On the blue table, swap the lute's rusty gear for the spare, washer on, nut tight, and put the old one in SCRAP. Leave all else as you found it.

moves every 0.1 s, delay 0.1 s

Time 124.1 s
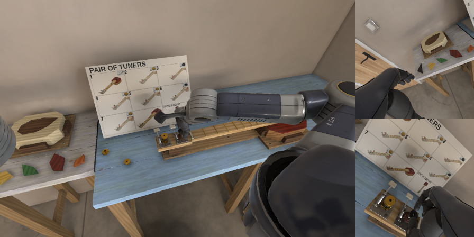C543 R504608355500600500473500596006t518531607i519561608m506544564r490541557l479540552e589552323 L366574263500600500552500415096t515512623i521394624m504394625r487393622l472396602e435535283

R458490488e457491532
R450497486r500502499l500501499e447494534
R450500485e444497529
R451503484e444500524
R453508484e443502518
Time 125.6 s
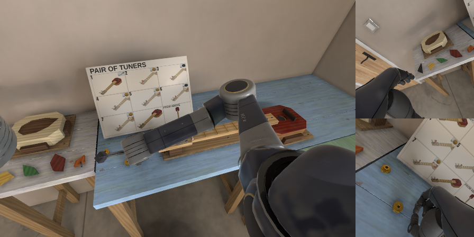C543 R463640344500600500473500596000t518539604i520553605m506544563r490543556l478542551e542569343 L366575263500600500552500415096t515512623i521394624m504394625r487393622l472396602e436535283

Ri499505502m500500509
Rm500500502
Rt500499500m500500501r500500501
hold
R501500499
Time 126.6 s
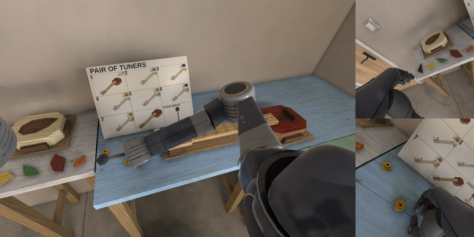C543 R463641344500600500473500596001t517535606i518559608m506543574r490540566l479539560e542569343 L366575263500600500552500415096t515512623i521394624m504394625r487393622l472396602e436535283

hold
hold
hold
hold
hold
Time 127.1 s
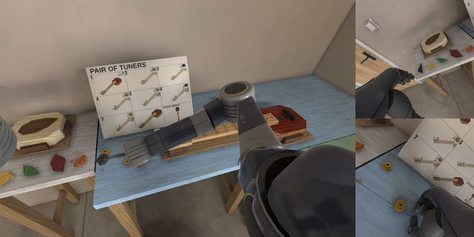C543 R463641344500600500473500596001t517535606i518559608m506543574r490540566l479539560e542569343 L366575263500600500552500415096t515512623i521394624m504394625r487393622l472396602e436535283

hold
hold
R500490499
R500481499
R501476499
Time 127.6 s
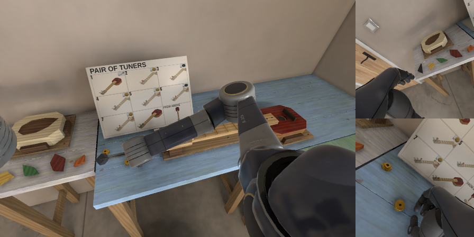C543 R463638344500600500473499596001t517535606i518559608m506543574r490540566l479539560e543567343 L366575263500600500552500415096t515512623i521394624m504394625r487393622l472396602e436535283

R501473500t500495500i499504500e502484501
R500464500t499488500i498513500e501478501
R501455500t499486500i498514500e504476500 Le499501500
R506452500e511476499
R513454502e517477497
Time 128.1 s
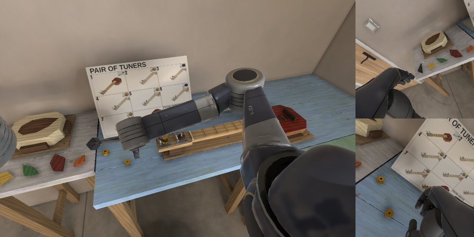C543 R464618344500600500473499596019t516523606i517572608m506543574r490540566l479539560e546555343 L366575263500600500552500415096t515512623i521394624m504394625r487393622l472396602e436536283

R526464506e531481494
R539477511e544487489
R545488513
R548496513
R549499513e553504475
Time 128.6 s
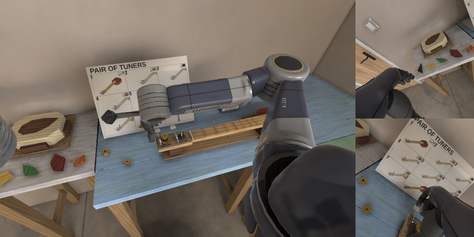C543 R482604349500600500473500596023t516520606i516574608m506543574r490540566l479539560e571550335 L366574263500600500552500415096t515512623i521394624m504394625r487393622l472396602e435535283

R548501512e551503470
R542508511e542508471
R534515509e533513475
R520518505e516512486
R507518501e505509496
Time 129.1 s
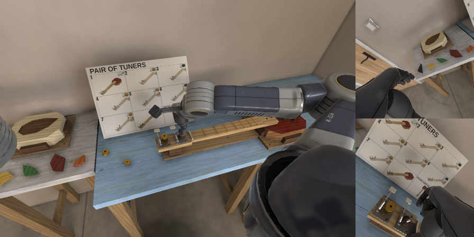C543 R505609356500600500473500596023t516520606i516574608m506543574r490540566l479539560e591555321 L366575263500600500552500415096t515512623i521394624m504394625r487393622l472396602e435536283

R501511499
hold
hold
R500499499
R500501499
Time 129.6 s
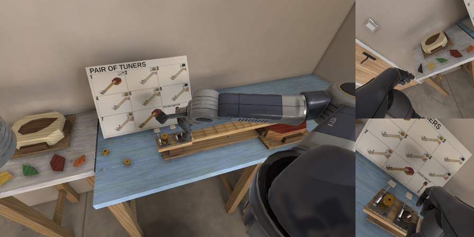C543 R505613356500600500473500596023t516520606i516574608m506543574r490540566l479539560e592556321 L366574263500600500552500415096t515512623i521394624m504394625r487393622l472396602e435536283

R500507500
R499512500500499500500
R499513499
R500512498
R500511499
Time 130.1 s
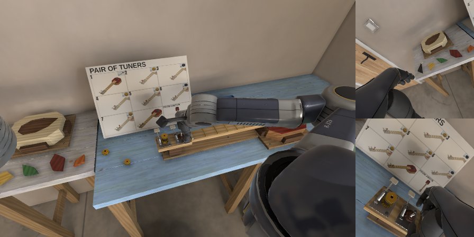C543 R505618356500600500473500596023t516520606i516574608m506543574r490540566l479539560e591560322 L366574263500600500552500415096t515512623i521394624m504394625r487393622l472396602e435536283

R500509499
R500505499
hold
hold
Rt501504500i501496500
Rt501512500i501488500
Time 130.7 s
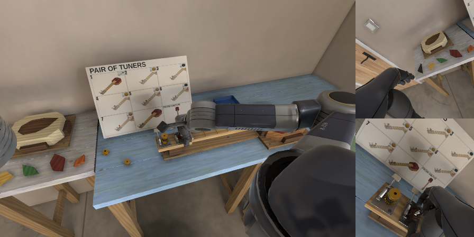C543 R505621356500600500473500596023t516520606i516573607m506543574r490540566l479539560e591562322 L366574263500600500552500415096t515512623i521394624m504394625r487393622l472396602e435536283

Rt501508500i501496500
Rt500502499i500499499m500500499r500500499l500500499
Rt500502498i500499498m500500497r500500497l500500497
Rt500504498i500496498l501500497
Rm500500497r500500497
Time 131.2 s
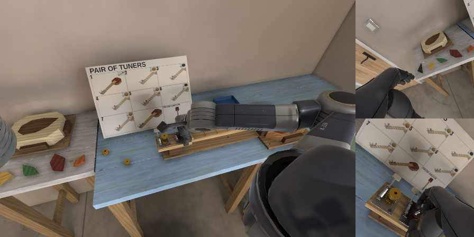C543 R505622356500600500472500596013t517527606i517567606m506543572r490540564l478539558e591562322 L366574263500600500552500415096t515512623i521394624m504394625r487393622l472396602e435536283

R500499499t501507498i501494499m500500497r500500497l501501497
Rm500500497
Rm500500497r500500497l500500498
Rt501507498i501494498m500500497r500501497l500500498
R500498499m500500497l500500498
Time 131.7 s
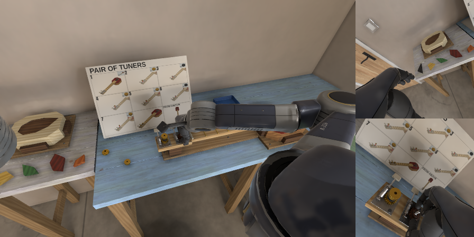C543 R505621356500600500473500596012t517528606i518566607m506543568r490540560l479540554e591562322 L366574263500600500552500415096t515512623i521394624m504394625r487393622l472396602e435536283

R500490499m500500497r500501498l500501498
R500481499e499486501 Le500501501
R500475499500502500500m500501498r500501498l500501499e496483502
R501472501500504500500e496482502
R509471509500508500500
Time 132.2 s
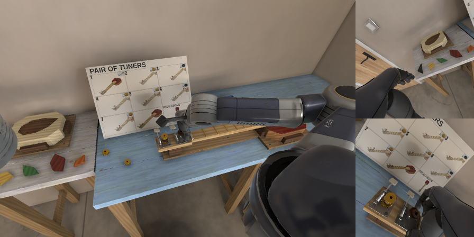C543 R505613356500600500475500597012t518528606i518566607m506544564r490541557l478541552e591555322 L366574263500600500552500415096t515512623i521394624m504394625r487393622l472396602e435536283

R518473520500511500500m500501499r499501499l500501499
R526484530500512500500
R532495537500512500500e506498492
R534499540500512500500e506499493
R534499540501513500500e504502496
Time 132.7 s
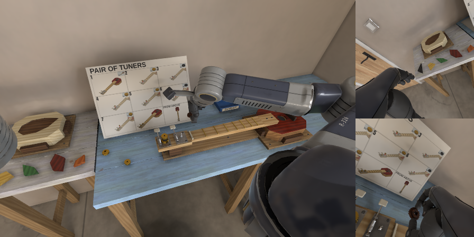C543 R518604371500600500496500600012t518528606i518566607m506545563r490542556l478542551e595552317 L366574263500600500552500415096t515512623i521394624m504394625r487393622l472396602e435536283

R533499539501513500500e500502500
R533499539500512499500e499502502
R534500539500512499500e496503505
R534500539501513500500e494503507
R533499539501513500500e492503509
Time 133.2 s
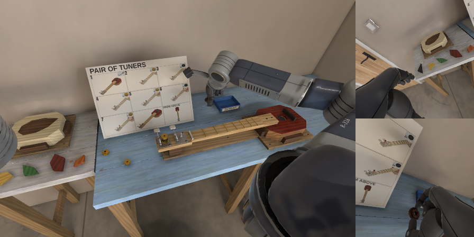C543 R537605394500600499520501598012t518528606i518566607m506545562r490542556l478542551e594553318 L366575263500600500552500415096t515512623i521394624m504394625r487393622l472396602e435536283

R533499539501512499500e489501511
R533498539501512499500e486502514
R532498539501513500500e484503515
R532503539501513500500e479505519
R531510537501512499500e477510519
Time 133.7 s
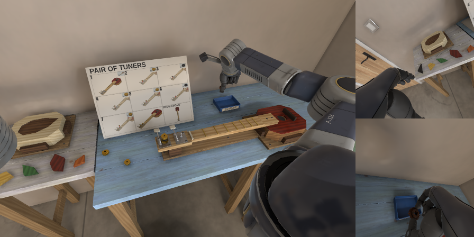C543 R556605417500600499543501590012t518528606i518566607m506545562r490542556l478542551e586555326 L366574263500600500552500415096t515512623i521394624m504394625r487393622l472396602e435536283

R526523531501512499500e476514518
R520536524501512500500e475518517
R511543514501512499500
R504544505501512499500
R500535501501509499500
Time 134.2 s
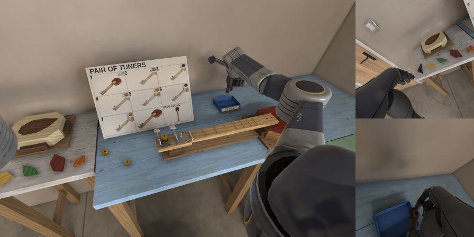C543 R568623430500600499563501578012t518528606i518566607m506545562r490542556l478542551e574565334 L366575263500600500552500415096t515512623i521394624m504394625r487393622l472396602e435536283

R499524499501506499500
R499512498501503500500
hold
hold
hold
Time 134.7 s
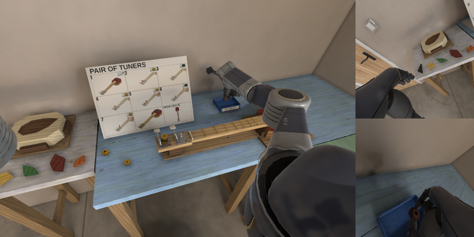C543 R568632430500600500569500572012t518528606i518566607m506545562r490542556l478542551e571569335 L366575263500600500552500415096t515512623i521394624m504394625r487393622l472396602e435536283

hold
hold
R498498498
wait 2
R500498499
hold
R500499499
R502504498
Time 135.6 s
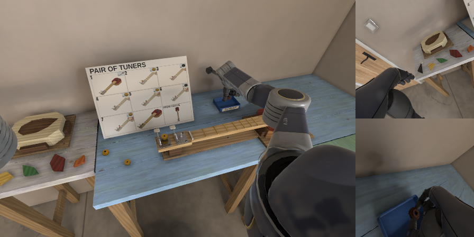C543 R568632431500600500569500572012t518528606i518566607m506545562r490542556l478542551e571569335 L366575263500600500552500415096t515512623i521394624m504394625r487393622l472396602e435536283

R503510498501501500500
R503511498
R501508499
R500507499
R500508498
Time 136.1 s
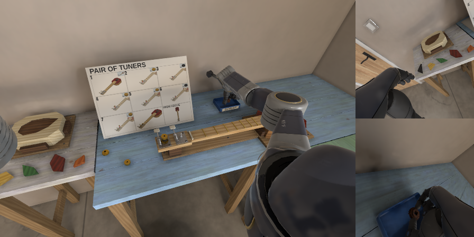C543 R569638431500600501570500572012t518528606i518566607m506545562r490542556l478542551e570572335 L366575263500600500552500415096t515512623i521394624m504394625r487393622l472396602e435536283

R500508498
R500507499t500505498i501495498
Rt500502499i500498499
Rt500499500i500501500
Rt500498500i500502500
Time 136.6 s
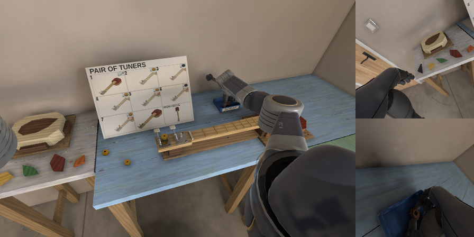C543 R569641431500600501570500572013t517528606i517567607m506545562r490542556l478542551e569574335 L366575263500600500552500415096t515512623i521394624m504394625r487393622l472396602e435536283

Rt500496501i500503500
Rt500496501i500503500
Rt499497500m500499502r500499502l500499501
Rm500499505r501497503l500500503
Ri499501500m500500506r500499506l500499504
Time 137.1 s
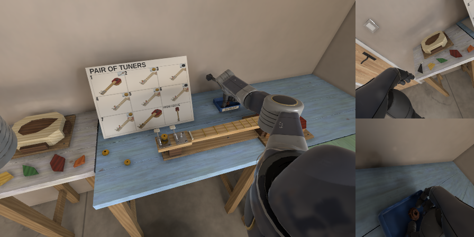C543 R569641431500600501570500572019t517523607i517570607m506544565r490541557l478542552e570574335 L366575263500600500552500415096t515512623i521394624m504394625r487393622l472396602e435536283

Rm500500506r500499504l501498506
Rm500500506
Rm500499505r500500502l500500502
Rr500500502l500500502
R500498498r500500502
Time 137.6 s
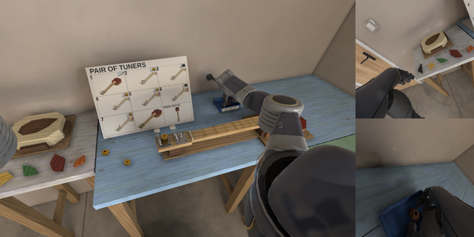C543 R569641431500600501570500572019t516523607i517571607m506544573r490540563l478540558e570574335 L366575263500600500552500415096t515512623i521394624m504394625r487393622l472396602e435536283

R500490498m500500501r500500502e500492503
R500481498r500500502
R499474498r500500502l501499501
R499470498t500497500i500503500
R500461499
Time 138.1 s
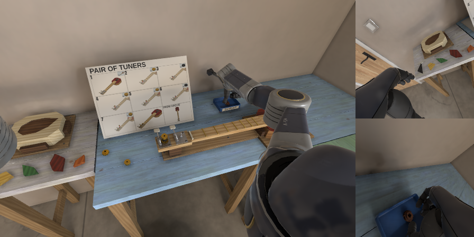C543 R569630430500600501570499572021t516522607i517572608m506544574r490540566l479539560e572568335 L366574263500600500552500415096t515512623i521394624m504394625r487393622l472396602e435536283

R499453498
R496450495e504475500
R491452489e505473498
R482461479
R474473469
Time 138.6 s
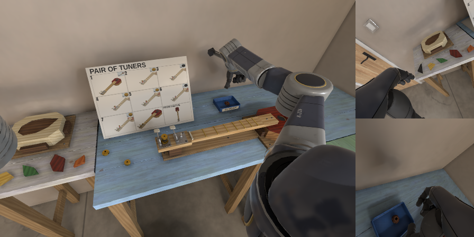C543 R565606426500600501570499572024t517520607i517574608m506544574r490540566l479539560e577555332 L366575263500600500552500415096t515512623i521394624m504394625r487393622l472396602e435536283

R469485464
R466494462e508492494
R465499461e505494496
R464500460e502496498
R463500461e498498501
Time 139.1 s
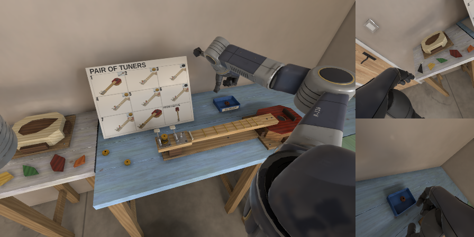C543 R546602405501600501569499572024t517520607i517574608m506544574r490540566l479539560e583551328 L366575263500600500552500415096t515512623i521394624m504394625r487393622l472396602e435536283

R462500463e492497505
R460500465e488498508
R459500466e483500511
R457500468e479500513
R456500470e474502515
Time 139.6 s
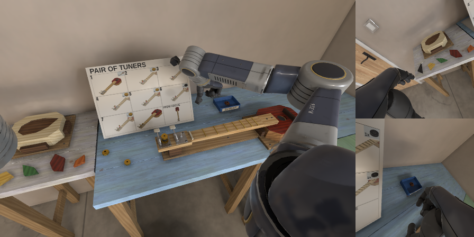C543 R524602387500600501570499572024t517520607i517574608m506544574r490540566l479539560e576549332 L366575263500600500552500415096t515512623i521394624m504394625r487393622l472396602e435536283

R455500472e468493515
R454500473e462487514
R454499474499500500500e460486512
R455500475e458484509
R456500477e458480505
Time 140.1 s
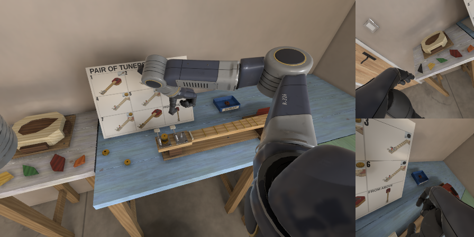C543 R499603373501600501570499572024t517520607i517574608m506544574r490540566l479539560e556543339 L366575263500600500552500415096t515512623i521394624m504394625r487393622l472396602e435536283

R459499478e459489504
R468499483e468498503
R479500488e478498501
R491499494e489495499
R498499498
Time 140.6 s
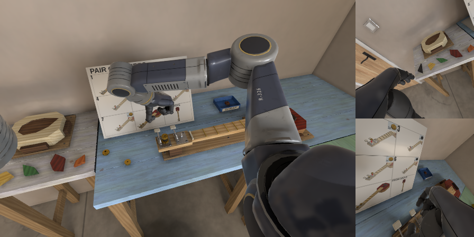C543 R484603365501600501570499572024t517520607i517574608m506544574r490540566l479539560e541538340 L366575263500600500552500415096t515512623i521394624m504394625r487393622l472396602e436536283

hold
hold
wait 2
R501500499
R502500499
hold
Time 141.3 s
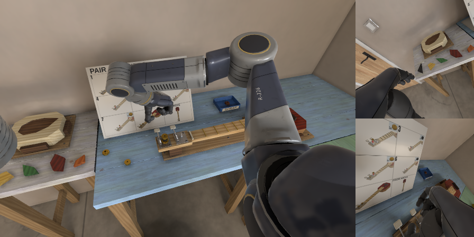C543 R484603365501600500570499572024t517520607i517574608m506544574r490540566l479539560e541538340 L366575263500600500552500415096t515512623i521394624m504394625r487393622l472396602e435536283

hold
hold
R489500497500497500500
R477500494500493500500
R465500491500489500500
R456501488500487500500e467503498
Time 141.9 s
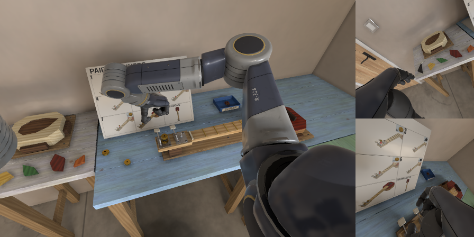C543 R477603364501600500564500577024t517520607i517574608m506544574r490540566l479539560e534540340 L366574263500600500552500415096t515512623i521394624m504394625r487393622l472396602e435536283

R452501487500486500500e463503496
R451501487500485501500e463504494
R450502487500485501500e464505492
R451503487501485500500e464506490
R453509488501485500500
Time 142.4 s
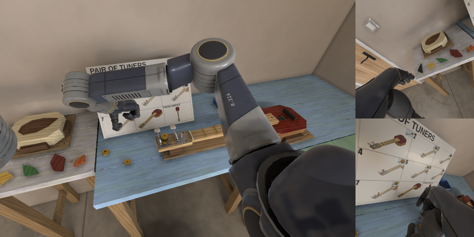C543 R449604357501600500540500592024t517520607i517574608m506544574r490540566l479539560e513542337 L366574263500600500552500415096t515512623i521394624m504394625r487393622l472396602e436536283

R456517489500485501500
R465529490500485501500
R475540493501485501500e486520496
R487545496500485501500
R496544499500486501500
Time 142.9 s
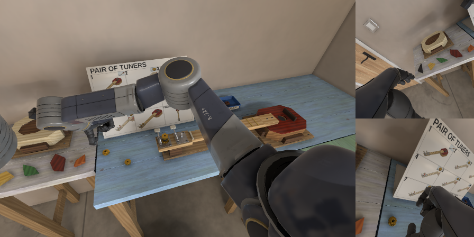C543 R429620353501600500512500599024t517520607i517574608m506544574r490540566l479539560e503552334 L366575263500600500552500415096t515512623i521394624m504394625r487393622l472396602e436536283

R501536500500490501500
R502524500500493501500e502511502
R502512499
hold
hold
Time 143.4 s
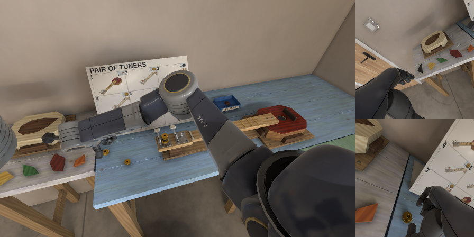C543 R429633352500600500498500600024t517520607i517574608m506544574r490540566l479539560e504557335 L366574263500600500552500415096t515512623i521394624m504394625r487393622l472396602e436536283

hold
hold
R501507501
R501513501500501500500
R501514500
R501511500
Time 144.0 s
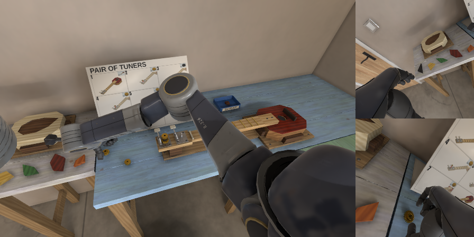C543 R429637353500600500499500600024t517520607i517574608m506544574r490540566l479539560e503560334 L366574263500600500552500415096t515512623i521394624m504394625r487393622l472396602e436536283

R502511500
R501510499
R501505499
hold
hold
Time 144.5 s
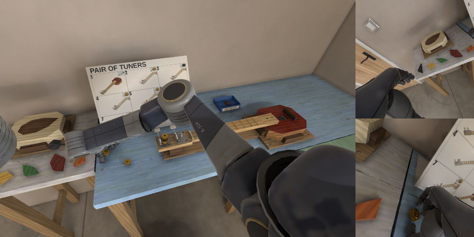C543 R429642353500600500499500600024t517520607i517574607m506544574r490540566l479539560e503563334 L366574263500600500552500415096t515512623i521394624m504394625r487393622l472396602e436536283

Rt500505500i500496501
Rt501512500i501489501
Rt501512500i501488501
Rt500500499i500499499l500500499
Rt500500498i500499498m500500497r500501498l500500498
Rt501504497i501497497r500500497l501500497
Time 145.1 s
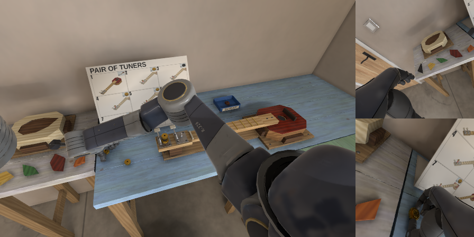C543 R429642353500600500499500600013t517527607i517567607m506544574r490540566l479539560e503563334 L366574263500600500552500415096t515512623i521394624m504394625r487393622l472396602e436536283

Rm500500497r500500497
Rt501506499i501494499m500500497r500500497l501501497
Rm500500497r500500497
Rm500500497r500500497l500500498
Rt500507498i501493498m500500497r500500497l500500498
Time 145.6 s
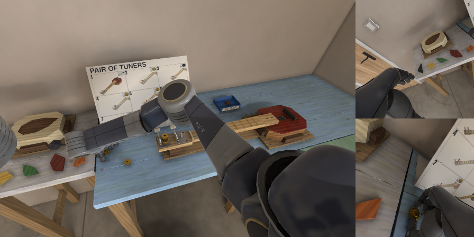C543 R429642353500600500499500600012t518528606i518566607m506544569r490540561l479540555e503563334 L366574263500600500552500415096t515512623i521394624m504394625r487393622l472396602e436536283

R501499500m500500497l500500498
R501491500m500500497r500501497l500501498
R501482500e501488501
R500471499500499500500m500501498l500501498e502482501
R501462499500497500500e506481503
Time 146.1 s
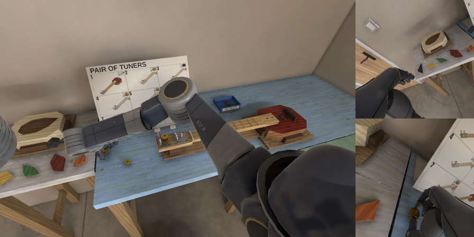C543 R429637353500600500498500600011t517528606i518566607m506544565r490541557l479540552e504558334 L366575263500600500552500415096t515512623i521394624m504394625r487393622l472396602e436536283

R501456499500497500500m500501498r500501499l500501499e509478503
R503452500500497500500e510473502
R510453500500497500500e517475504
R519457500500497500500r499502499e525477506
R531467501500497500500e533477507
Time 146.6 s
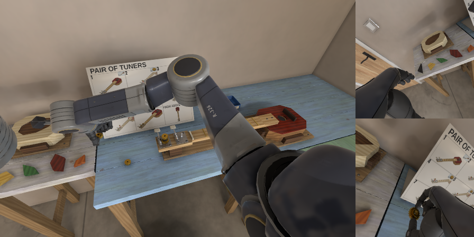C543 R432612353500600500493500600012t517528606i518566607m506545563r490542556l478541551e513545337 L366575263500600500552500415096t515512623i521394624m504394625r487393622l472396602e436536283

R542478502500496500500
R547489502500496500500
R549497501499497500500e548492505
R550500501499497500500e549495502
R549500501500497500500e552508502
